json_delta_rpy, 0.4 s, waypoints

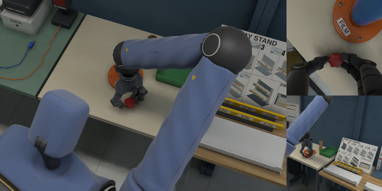R 507 102 30, 0 0 -100, 94 -34 0, 35, tips 0 -29 176, 15 27 177, -15 29 178. Camera -167 -453 1445, 44 31 -84, 62 -79 2

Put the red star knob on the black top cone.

{"arm": {"position": {"x": 2.1, "y": 2.1, "z": 61.9}, "rotation": {"roll": 0.1, "pitch": 0.0, "yaw": 1.0}, "grip": 0.13, "thumb": {"thumb_x": 0.0, "thumb_y": 7.1, "thumb_z": -2.1}, "index": {"index_x": 0.0, "index_y": -5.8, "index_z": -1.1}, "middle": {"middle_x": 0.0, "middle_y": -8.0, "middle_z": -2.0}}}
